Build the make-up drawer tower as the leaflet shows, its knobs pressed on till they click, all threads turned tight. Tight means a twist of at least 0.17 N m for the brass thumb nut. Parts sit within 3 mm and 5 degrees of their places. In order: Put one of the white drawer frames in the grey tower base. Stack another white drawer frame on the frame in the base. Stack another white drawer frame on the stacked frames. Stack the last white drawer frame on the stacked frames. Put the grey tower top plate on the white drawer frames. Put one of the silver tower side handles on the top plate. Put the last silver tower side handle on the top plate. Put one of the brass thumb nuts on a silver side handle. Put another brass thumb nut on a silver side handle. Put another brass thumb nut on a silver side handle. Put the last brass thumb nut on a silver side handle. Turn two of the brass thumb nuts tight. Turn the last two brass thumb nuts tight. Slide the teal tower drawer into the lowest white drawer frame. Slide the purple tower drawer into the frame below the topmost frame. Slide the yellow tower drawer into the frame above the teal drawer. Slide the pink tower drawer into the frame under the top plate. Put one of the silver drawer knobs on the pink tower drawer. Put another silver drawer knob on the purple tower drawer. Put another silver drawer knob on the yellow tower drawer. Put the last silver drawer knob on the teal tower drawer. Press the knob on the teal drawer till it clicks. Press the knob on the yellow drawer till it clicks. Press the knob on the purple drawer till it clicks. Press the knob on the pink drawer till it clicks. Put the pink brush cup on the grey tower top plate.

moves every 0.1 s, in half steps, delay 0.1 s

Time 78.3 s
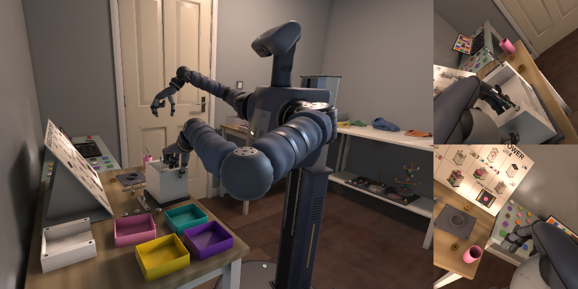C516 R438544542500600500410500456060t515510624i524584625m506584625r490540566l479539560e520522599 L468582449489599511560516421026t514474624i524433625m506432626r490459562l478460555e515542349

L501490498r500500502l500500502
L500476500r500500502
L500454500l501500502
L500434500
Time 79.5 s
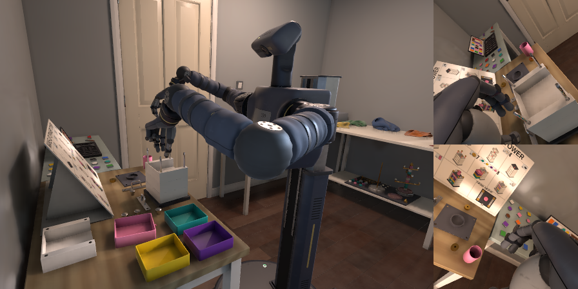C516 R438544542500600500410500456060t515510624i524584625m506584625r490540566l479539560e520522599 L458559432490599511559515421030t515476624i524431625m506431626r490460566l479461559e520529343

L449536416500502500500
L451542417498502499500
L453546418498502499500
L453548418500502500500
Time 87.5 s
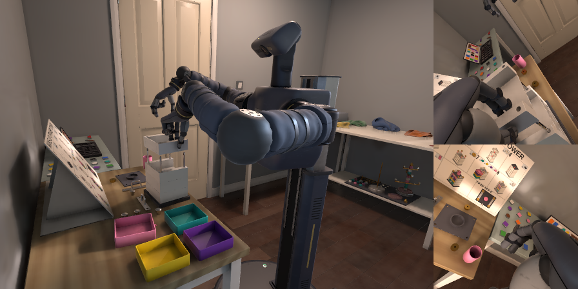C516 R438544542500600500410500456060t515510624i524584625m506584625r490540566l479539560e520522599 L468556449490599512560516421013t515468624i524440625m506440625r490457556l478458551e513525349

L501514498505500507500
L501516498
L503516500
L500514500
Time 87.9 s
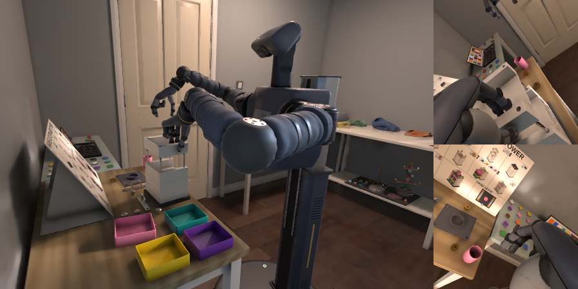C516 R438544542500600500410500456060t515510624i524584625m506584625r490540566l479539560e520522599 L468559449486598515559521422013t515468624i524440625m506440625r490457556l478458551e515529347

L500510500
hold
hold
L500500500
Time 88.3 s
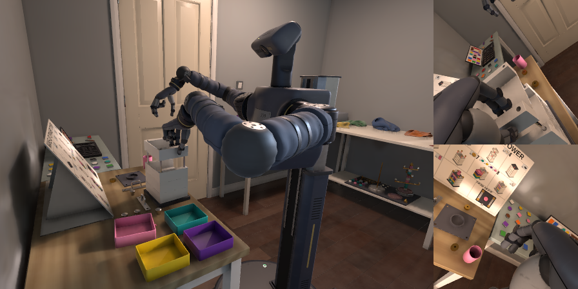C516 R438544542500600500410500456060t515510624i524584625m506584625r490540566l479539560e520522599 L468561449486598515559521422013t515468624i524440625m506440625r490457556l478458551e515530347

hold
L500502500
L500510500497500498500
L500524500493500497500
L499540502
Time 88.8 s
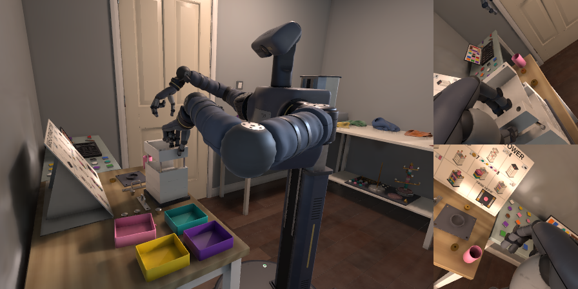C516 R438544542500600500410500456060t515510624i524584625m506584625r490540566l479539560e520522599 L468563449487598514559519421013t515468624i524440625m506440625r490457556l478458551e515530348

L500550500497500498500
L501540498
L501522498
hold
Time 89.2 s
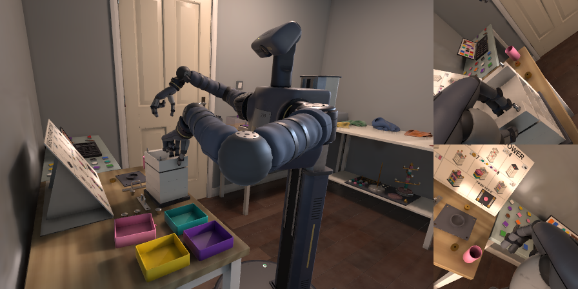C516 R438544542500600500410500456060t515510624i524584625m506584625r490540566l479539560e520522599 L468571449489599511559516421013t515468624i524440625m506440625r490457556l478458551e514534349

hold
hold
hold
R498506493500496500500 L500500500t502484495i498509497m500509497
R493514484500492500500t500498500i500502500m500502500 Lt500494499i499503499m500503499
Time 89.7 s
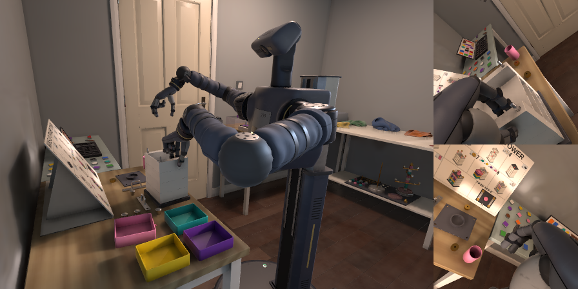C516 R438544542500600500411500455060t515510624i524584625m506584625r490540566l479539560e520522599 L468572449489599511559516421013t515468624i524440625m506440625r490457556l478458551e514535348

R484530472500484500500 Lt500501500i500499500m500499500
R477544461500476500500 Lt500502500i500498500m499498500
R470556448500468500500 Lt500503500i500497500m500497500
R466562440500464500500 L500498500t500504500i500496500m500496500
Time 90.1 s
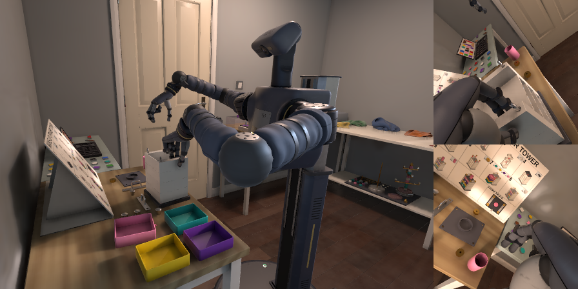C516 R434551535500600500418500443063t515508624i524586625m506586625r490540566l479539560e515524598 L468572449488599511559516421017t515470624i524438625m506438626r490457556l478458551e514535349

R466566437500462500500 L500482500t500504500i500495500m500494499r500500503l500500503e500480497
R466566437500462500500 L500460497t500502500m500496499r500501504l500501503e500470497
R467566435500462500500e437540467 L503436490r500502507l501502506e503462493
R469566437500462500500e438534463 L507424475498500499500r500501504l500501504
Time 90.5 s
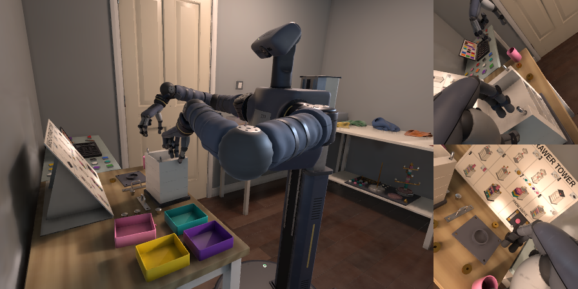C516 R426565522500600500437500423063t515508624i524586625m506586625r490540566l479539560e501532593 L468566449488599511559516421026t515474624i524433625m506433625r490458559l478459554e514532348

R468566438499462502500 L515436446497500498500r500499504l500500503
R466564437499462502500 L523460416497500495500r500500502l500500502
R467564435500464500500 L527474399497500495500r500500502
R467564435500464500500 L527478393495500493500
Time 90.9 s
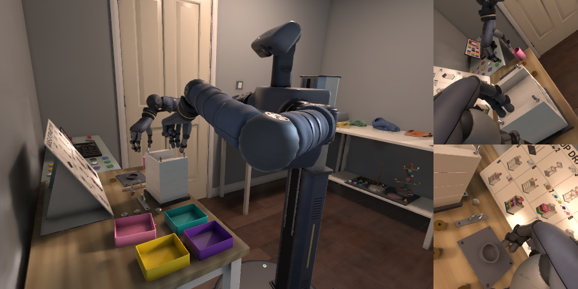C516 R419580509501600500461500408063t515508624i524586625m506586625r490540566l479539560e488541584 L472555436490599509560513421026t515474624i524433625m506433625r490459564l478460558e522525342

R471558443500466500500 L528480394495500493500r500501501l500500501
R475550454499472502500 L527480396495502493500r500501501e587496465
R482536468500480503500 L528480394494502495500e588494470
R491522480502488501500 L528478394494500495500r500500501l501501501
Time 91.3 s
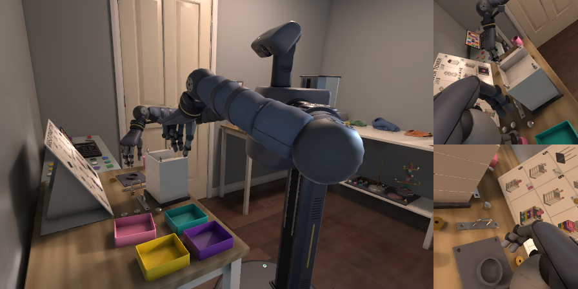C516 R413592497501600500483500402063t515508624i524586625m506586625r490540566l479539560e477550571 L478550413494600506560508420026t515474624i524433625m506433625r490460565l478460559e541525332

R495508491500494500500 L530480396495500493500r500500501
L528482397495500493500
R500498500 L525482405495500493500
L521484419494500495500
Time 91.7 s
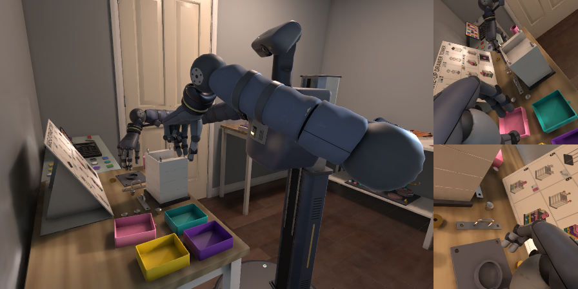C516 R412593495501600500487500401063t515508624i524586625m506586625r490540566l479539560e474551567 L484546390498600502560503420026t515474624i524433625m506433625r490460566l479461560e558525328

L515488443
L509492466497500498500
L504498485
hold
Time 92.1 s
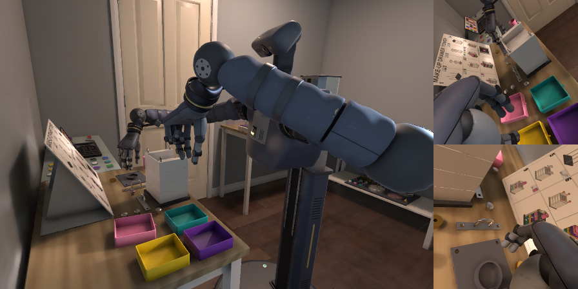C516 R412593495501600500487500401063t515508624i524586625m506586625r490540566l479539560e474551568 L487544379500600500560500420026t515474624i524433625m506433625r490460566l479461560e565526328

L500500500
hold
R500502500
R499512502
R496526502
R495540503
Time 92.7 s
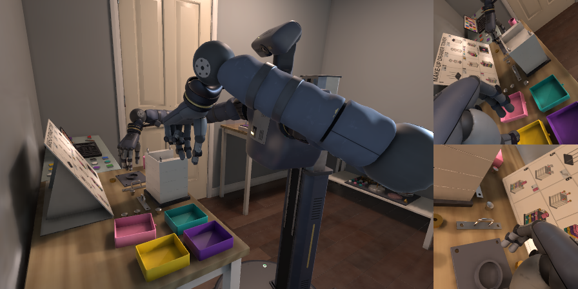C516 R412594495501600500487500401063t515508624i524586625m506586625r490540566l479539560e474551568 L487544379500600500560500420026t515474624i524433625m506433625r490460566l479461560e565526328

R495548503
R496542502
R497532500
R497520500
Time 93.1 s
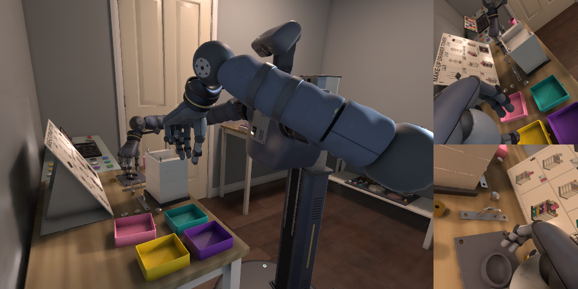C516 R411603496501600500487500401063t515508624i524586625m506586625r490540566l479539560e475555566 L487544379500600500560500420026t515474624i524433625m506433625r490460566l479461560e565526328

R500512500
R500504500
hold
Rt500504500i500496500m500496500
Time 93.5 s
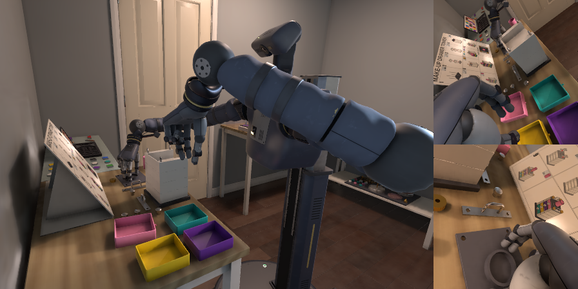C516 R411606496501600500487500401063t515508624i524586625m506586625r490540566l479539560e475556566 L487544379500600500560500420026t515474624i524433625m506433625r490460566l479461560e565526328

Rt500505500i500495500m500495500
Rt500505500i500495500m500495500
Rt500504500i500495500m500495500
R500500500t500504500i500495500m500495500
Rt500504500i500495500m500495500
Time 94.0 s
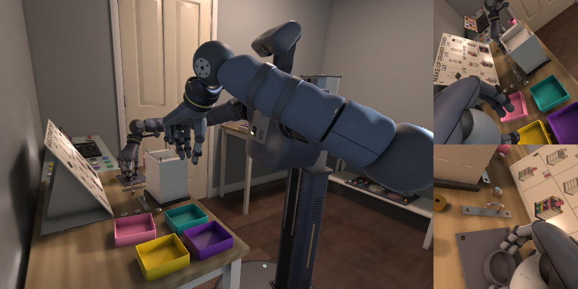C516 R411606496501600500487500401052t515513624i524580625m506580625r490540566l479539560e475556566 L487544379500600500560500420026t515474624i524433625m506433625r490460566l479461560e565526328

Rt500499500i500495500m500498500
Rt500505499i500498499m500498499l500500499
Rt501513498i500496499m500495498r500500497l500500497
Rt501520497i499494499m500493498l501500497
Rt501517497i499493499r500500497
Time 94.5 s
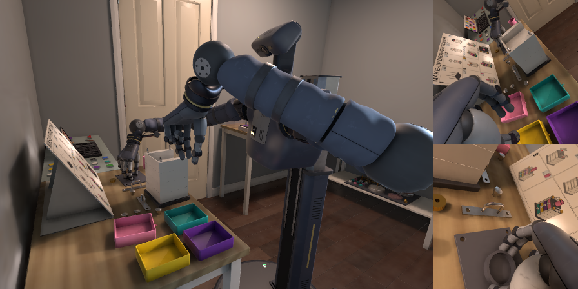C516 R411606496501600500487500401048t515514624i524577625m506577625r490540565l478539559e475556566 L487544379500600500560500420026t515474624i524433625m506433625r490460566l479461560e565526328

Rt501518497i499491499m500491498r500500497l501501497
hold
Rr500500497
Rr500500497l500500498
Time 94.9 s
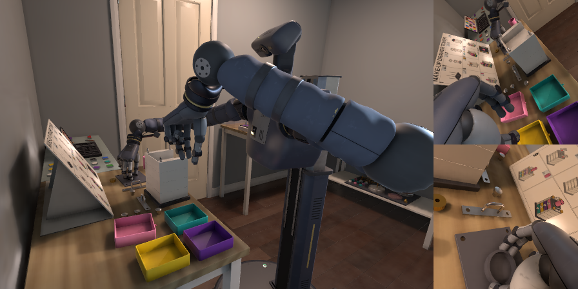C516 R411606496501600500487500401046t515516624i524577625m506577625r490540561l479540555e475556566 L487544379500600500560500420026t515474624i524433625m506433625r490460566l479461560e565526328

R500496500
R500482500r500501497l500500498
R501462498
R508434493
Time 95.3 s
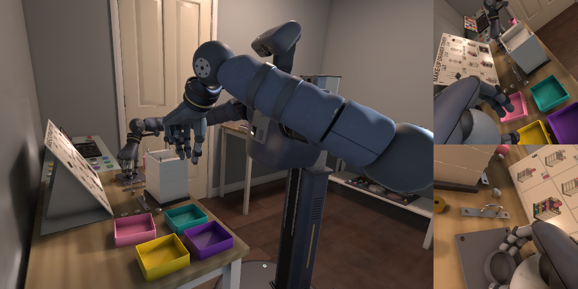C516 R411604496501600500487500401046t515516624i524577625m506577625r490541558l479540553e475556566 L487544379500600500560500420026t515474624i524433625m506433625r490460566l479461560e565526328

R514412488r499501499l500501499
R521400483
R526396480e491462505
R527396478r500501499l500501499e489456504
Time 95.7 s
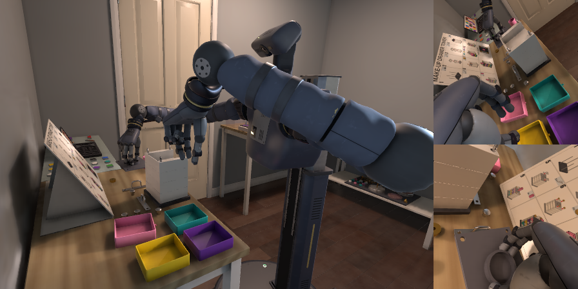C516 R414586493500600500487500401046t515516624i524577625m506577625r490542557l478541552e474550567 L487544379500600500560500420026t515474624i524433625m506433625r490460566l479461560e565526328

R527398476e487462497
R532406472
R539416467
R548432459500502500500
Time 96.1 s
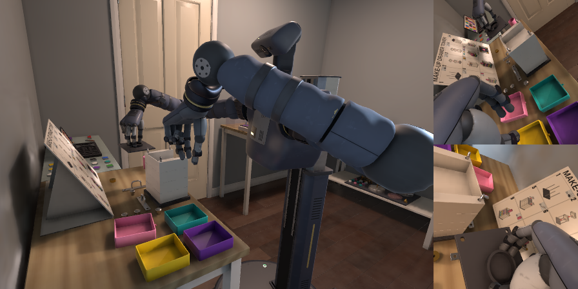C516 R421565488500600500487500401046t515516624i524577625m506577625r490542556l478542551e471542567 L487544379500600500560500420026t515474624i524433625m506433625r490460566l479461560e565526328

R556448453
R567466446
R576482438
R582492433498502499500
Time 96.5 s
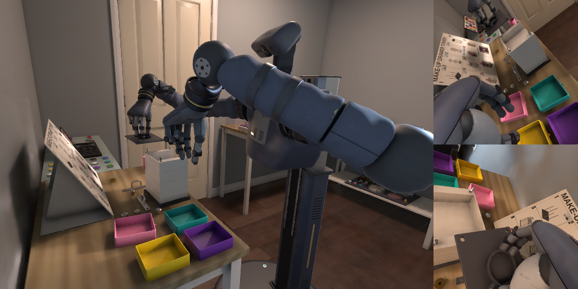C516 R433555477500600500486500401046t515516624i524577625m506577625r490542556l478542551e469539565 L487544379500600500560500420026t515474624i524433625m506433625r490460566l479461560e565526328

R583498431
R583500431e481494469
R577502436500502500500
R553512456
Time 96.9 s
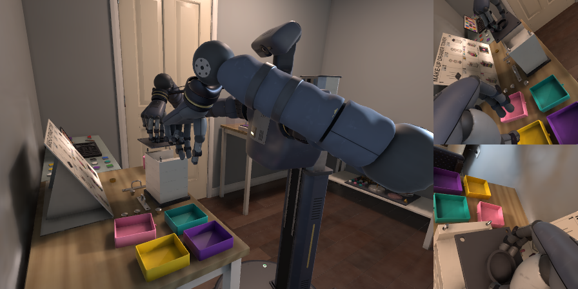C516 R451555463500600500485500401046t515516624i524577625m506577625r490542556l478542551e465539559 L487544379500600500560500420026t515474624i524433625m506433625r490460566l479461560e565526328

R527524478
R507518495
R500506500
hold
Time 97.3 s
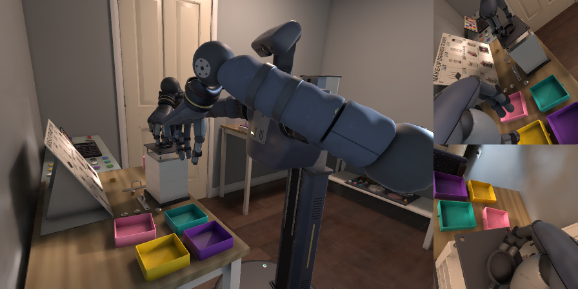C516 R456558458500600500484500401046t515516624i524577625m506577625r490542556l478542551e464540556 L487544379500600500560500420026t515474624i524433625m506433625r490460566l479461560e565525328

hold
R500500500
hold
R502502501
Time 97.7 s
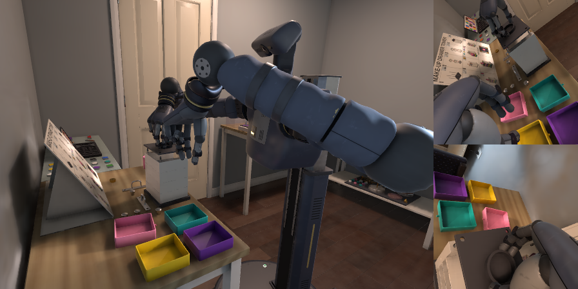C516 R456558458500600500484500401046t515516624i524577625m506577625r490542556l478542551e464540556 L487544379500600500560500420026t515474624i524433625m506433625r490460566l479461560e565525328

R502504501498500499500
R503508500
R503510500
R502514501
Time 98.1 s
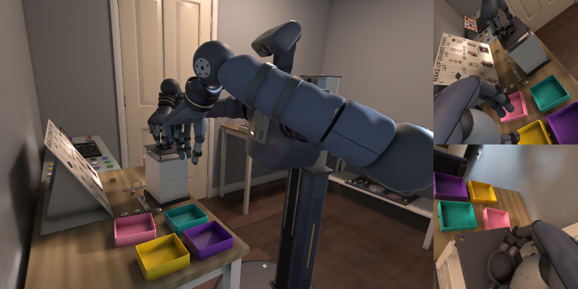C516 R456559458501600499484499401046t515516624i524577625m506577625r490542556l478542551e464540556 L487544379500600500560500420026t515474624i524433625m506433625r490460566l479461560e565525328

R502516501
R502518501
R500518500
R500514500
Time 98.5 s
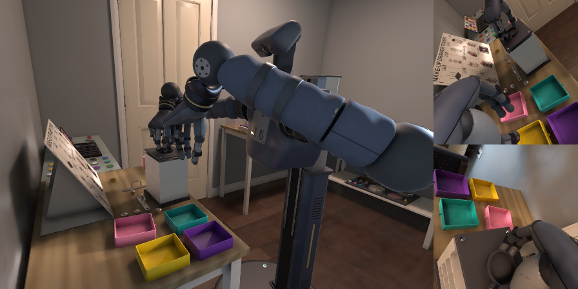C516 R456563458501600499484499401046t515516624i524577625m506577625r490542556l478542551e465542557 L487544379500600500560500420026t515474624i524433625m506433625r490460566l479461560e565525328

R500512500
hold
hold
hold
R499508502505502497500
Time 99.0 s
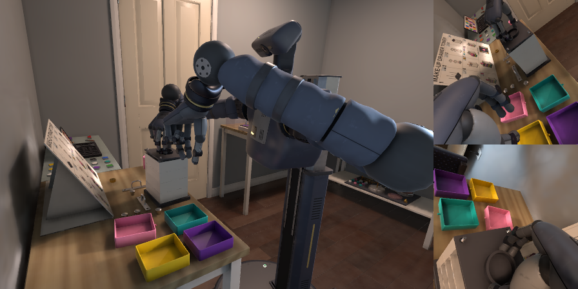C516 R456564458500600498484498401046t515515624i524576625m506576624r490542556l478542551e465543558 L487544379500600500560500420026t515474624i524433625m506433625r490460566l479461560e565525328

R499506502
R498502499505500494500
R498492499503500493500t503518497m500492499r500501500
R498492499505500494500
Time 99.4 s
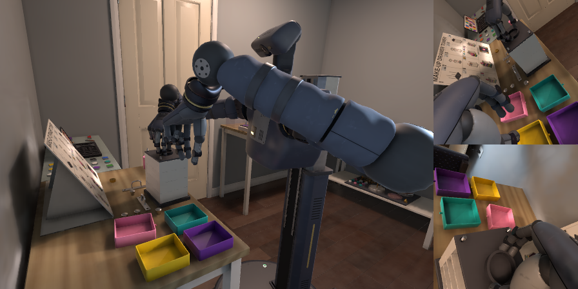C516 R456564458503600500483501401046t515515624i524576625m506577625r490542556l478542551e465543557 L487544379500600500560500420026t515474624i524433625m506433625r490460566l479461560e565526328

R498498499504500495500
R500506500
R500508500
hold
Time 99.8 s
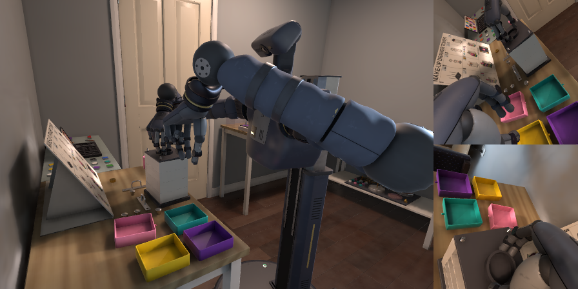C516 R456564458506600502483503401046t516515624i524576625m507577625r490543556l478542551e464543555 L487544379500600500560500420026t515474624i524433625m506433625r490460566l479461560e565525328

hold
hold
R500498500
R500490500
R500478500
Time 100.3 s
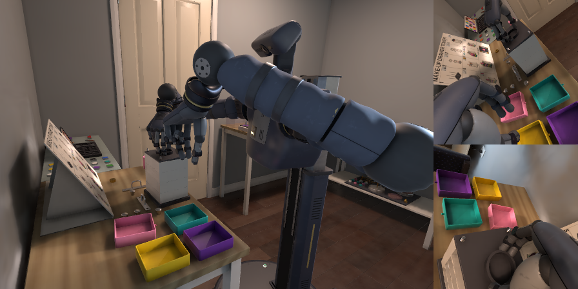C516 R456564458506600502484503401046t516515624i524576625m507577625r490543556l478542551e464543555 L487544379500600500560500420026t515474624i524433625m506433625r490460566l479461560e565525328

R500468500
R502472501
R502480501
R500490500
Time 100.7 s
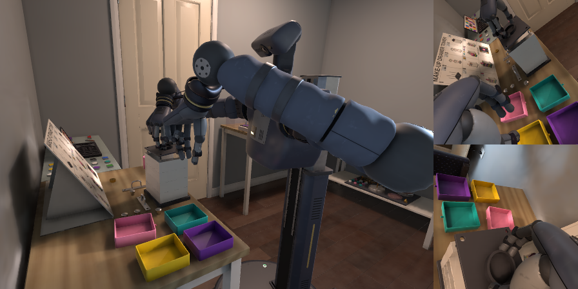C516 R456559458506600502483503401046t515515624i524576625m507577625r490543556l478542551e463540554 L487544379500600500560500420026t515474624i524433625m506433625r490460566l479461560e565525328

hold
hold
Rt500518497
hold
R503500500499500502500
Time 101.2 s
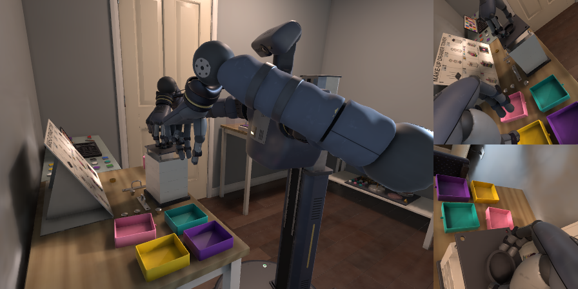C516 R456558458506600502483503401046t516515624i524576625m507577625r490543556l478542551e463540554 L487544379500600500560500420026t515474624i524433625m506433625r490460566l479461560e565525328

R502500501498500503500
R502502501498498506500
R502504501498498506500
R502508501497498507500
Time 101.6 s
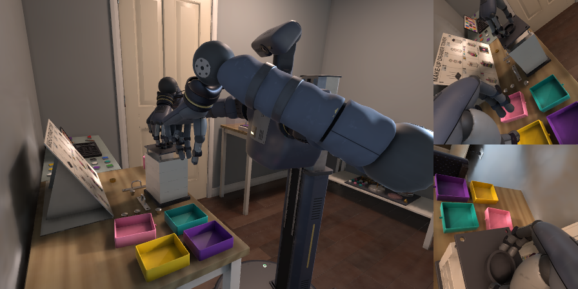C516 R456558458504600501484501401046t515515624i524576625m507577625r490543556l478542551e463540555 L487544379500600500560500420026t515474624i524433625m506433625r490460566l479461560e565525328

R502510501497498507500
R502514501
R502516501
R500518500
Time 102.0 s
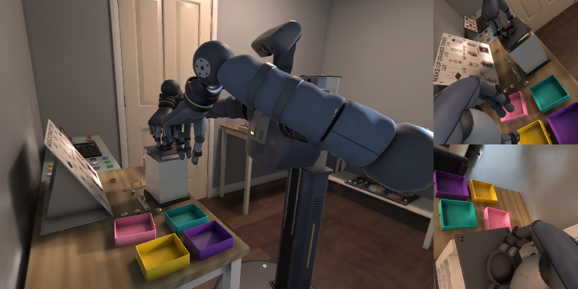C516 R456561458499600499485499401046t515515624i524576625m507577625r490543556l478542551e464542556 L487544379500600500560500420026t515474624i524433625m506433625r490460566l479461560e565525328

R500516500
R500514500
R500514500
hold
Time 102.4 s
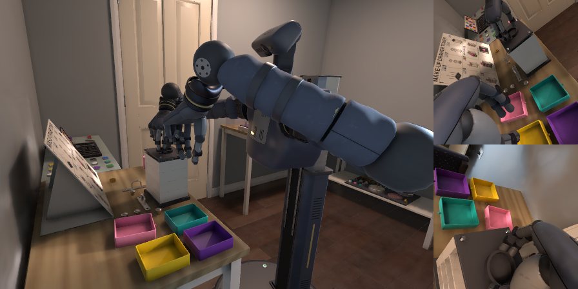C516 R456563458499600499485499401046t515515624i524576625m507577625r490543556l478542551e465543557 L487544379500600500560500420026t515474624i524433625m506433625r490460566l479461560e565525328

R500504500500500500500
hold
hold
Rt501514498i499494499m500494498
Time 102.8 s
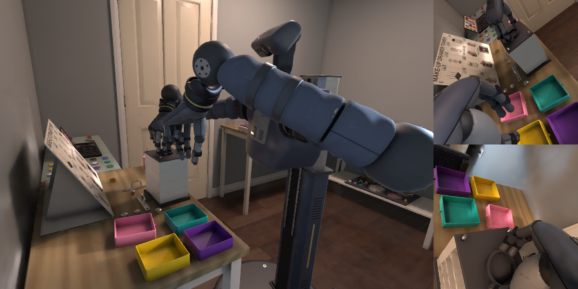C516 R456565458499600499485499401046t515515624i524576625m507577625r490543556l478542551e465544557 L487544379500600500560500420026t515474624i524433625m506433625r490460566l479461560e565525328

Rt500505500i500498500m500498500
Rt500499500i500501500m500501500
Rt500498500i500502500m500502500
Rt500497500i500503500m500503500
Rt500496500i500504500m500504500
Rt500495500i500506500m500506500r500498503l501498504
Rm500504500r500497504l500499503
